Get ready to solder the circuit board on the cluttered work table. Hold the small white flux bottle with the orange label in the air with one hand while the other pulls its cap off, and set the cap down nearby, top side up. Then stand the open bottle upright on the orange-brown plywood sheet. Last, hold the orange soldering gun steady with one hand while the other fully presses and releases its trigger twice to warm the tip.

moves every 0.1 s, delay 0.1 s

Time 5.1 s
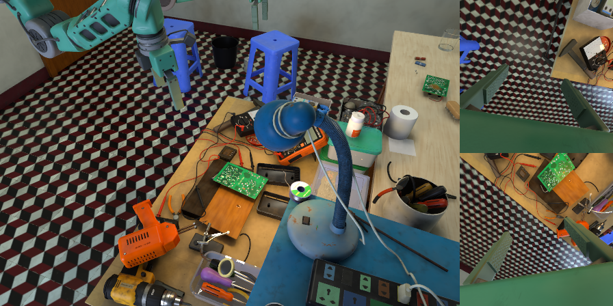C544 R462615423509599510552504415104e382591460 L533632577510599493460497408104e438599567

hold
B500495497
B500483488
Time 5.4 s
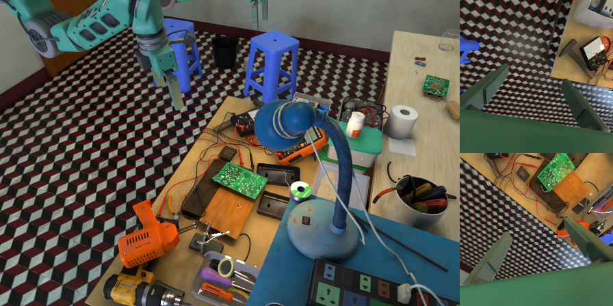C544 R462615423509599510552504415104e382590460 L533632577510599493460497408104e438599567

B500467476
B500453466
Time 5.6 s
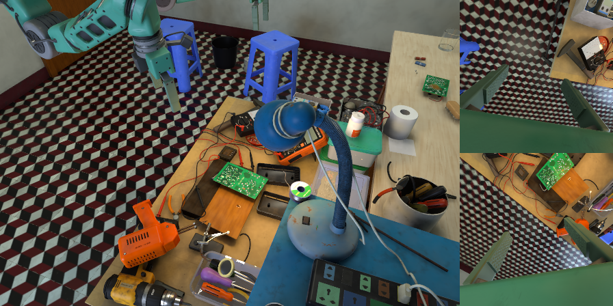C544 R459615419509599510550504414104e381591458 L533632572510599493458497409104e438599564

B500445460
B501442458
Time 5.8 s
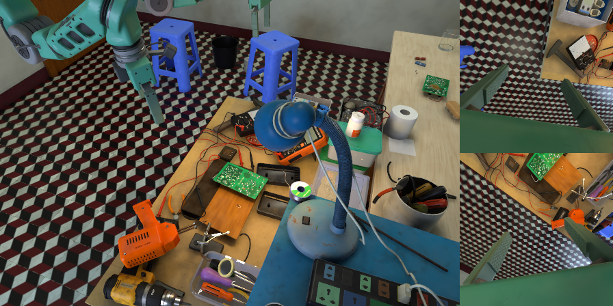C544 R451615406510599509546504411104e375591451 L532632555509599492453497412104e437599554

B501445460
B501454466
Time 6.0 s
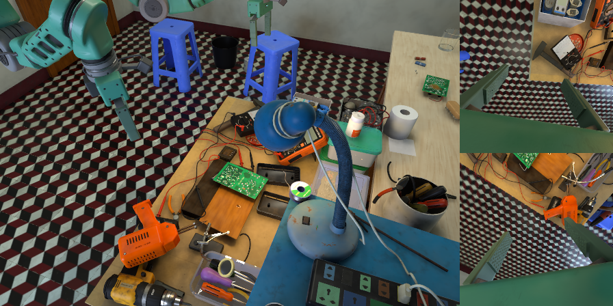C544 R440615392510599508540504409104e367591442 L530632536508599491448497415104e436599542

B501469477
B500486489
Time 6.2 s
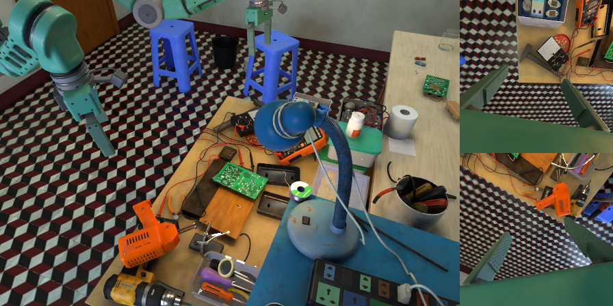C544 R431614381511599508536503407104e361591435 L528633520508599491444497417104e434599530

hold
hold
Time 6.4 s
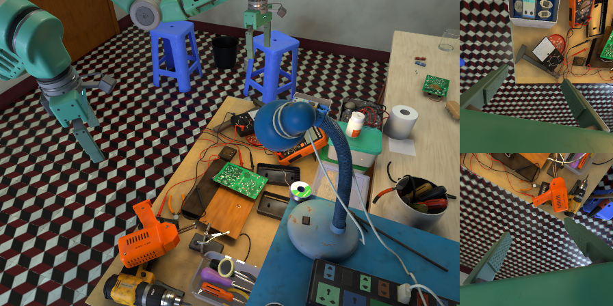C544 R429614379511599508535504406104e358591432 L527632517508599491443497418104e433599526

hold
hold
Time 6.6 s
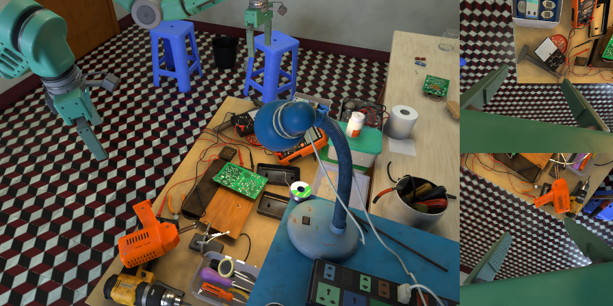C544 R430615381511599508535504406104e358591433 L528632519508599491443497418104e433599527

hold
hold
